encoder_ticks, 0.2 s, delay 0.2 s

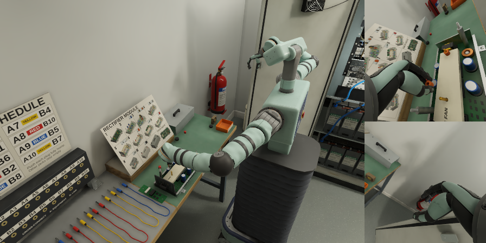R joints 133 133 -99 137 -120 102 -172, 296 -407 371, 0 0 -100, 98 -18 0, 39, tips 13 14 105, 20 64 106, 5 65 105. L joints 26 88 -40 94 130 -50 -37, 436 424 104, 1 1 -100, -69 73 0, 9, tips 12 -26 105, 20 -48 106, 6 -49 105. Torso joints 322. Base. Camera -122 1123 995, 46 -68 -57, -85 -53 -4
3564,3566,921,3608,677,3209,93,39,13,14,105,20,64,106,5,65,105,2349,3050,1588,3118,3527,1476,1627,9,12,-26,105,20,-48,106,6,-49,105,322,0,0,2048

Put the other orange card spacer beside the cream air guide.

3564,3566,921,3608,677,3209,93,39,13,13,105,20,64,106,5,64,105,2258,3116,1630,3140,3605,1511,1551,0,14,-32,103,19,-43,105,6,-47,105,322,0,0,2048
